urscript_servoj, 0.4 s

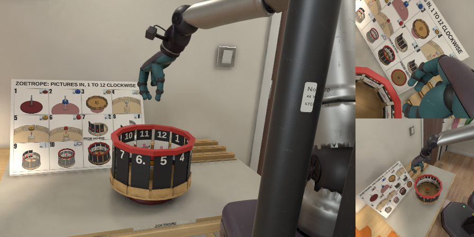R joints -3 28 41 82 -17 46 0, 517 328 274, -9 -6 -99, 70 70 -11, 28, tips 15 25 125, 24 69 125, 6 68 125, -10 40 66, -21 40 59. Torso joints 668. Base. Camera -407 314 460, 96 -7 -26, -5 -100 8
servoj([-0.0497, 0.4848, 0.7175, 1.4349, -0.2940, 0.8010, -0.0070])
rq_move(180)
set_thumb([0.015, 0.025, 0.125])
set_index([0.024, 0.069, 0.125])
set_middle([0.006, 0.068, 0.125])
set_ring([-0.010, 0.040, 0.066])
set_little([-0.021, 0.040, 0.059])
set_torso([0.668])
set_base([0.000, 0.000, 0.0000])

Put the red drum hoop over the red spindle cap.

halt
